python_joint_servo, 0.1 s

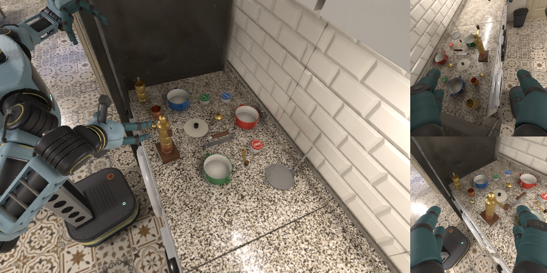R joints 113 130 -69 122 -42 90 -121, 278 -393 354, 57 56 -60, 66 -75 -7, 112, tips 19 -66 131, 19 66 131, -19 66 131, -19 -66 131. L joints 82 40 -31 125 106 -87 82, 343 34 415, 20 -75 -63, -96 -1 -29, 112, tips 19 66 131, 19 -66 131, -19 -66 131, -19 66 131. Torso joints 738. Base. Camera 213 -819 813, 39 47 -79, 81 -58 5
right.servo_j([1.969, 2.263, -1.205, 2.137, -0.738, 1.572, -2.120])
right.gripper.move(0.112)
right.move_thumb(0.019, -0.066, 0.131)
right.move_index(0.019, 0.066, 0.131)
right.move_middle(-0.019, 0.066, 0.131)
right.move_ring(-0.019, -0.066, 0.131)
left.servo_j([1.427, 0.696, -0.550, 2.185, 1.853, -1.517, 1.435])
left.gripper.move(0.112)
left.move_thumb(0.019, 0.066, 0.131)
left.move_index(0.019, -0.066, 0.131)
left.move_middle(-0.019, -0.066, 0.131)
left.move_ring(-0.019, 0.066, 0.131)
torso.move(0.738)
base.move(0.000, 0.000, 0.000)

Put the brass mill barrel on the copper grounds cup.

right.servo_j([1.971, 2.267, -1.208, 2.133, -0.737, 1.576, -2.126])
left.servo_j([1.437, 0.689, -0.554, 2.185, 1.850, -1.518, 1.443])
base.move(-0.011, -0.020, 0.044)
